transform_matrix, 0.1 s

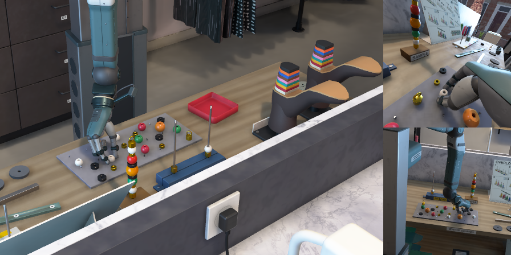R 498 -257 15, 40 19 -90, 43 -90 0, 8, tips 16 30 125, 16 63 126, 6 43 74. Base. Camera 1838 -828 1048, -72 44 -54, 50 86 4
matrix: 0.810 0.432 0.396 0.498 0.389 -0.902 0.190 -0.257 0.439 0.000 -0.898 0.015; gripper: 0.008; thumb: 0.016 0.030 0.125; index: 0.016 0.063 0.126; middle: 0.006 0.043 0.074
base: 0.000 0.000 0.000

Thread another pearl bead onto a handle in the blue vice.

matrix: 0.811 0.431 0.395 0.498 0.388 -0.902 0.188 -0.258 0.438 0.001 -0.899 0.015; gripper: 0.000; thumb: 0.016 0.036 0.123; index: 0.016 0.057 0.124; middle: 0.006 0.043 0.073
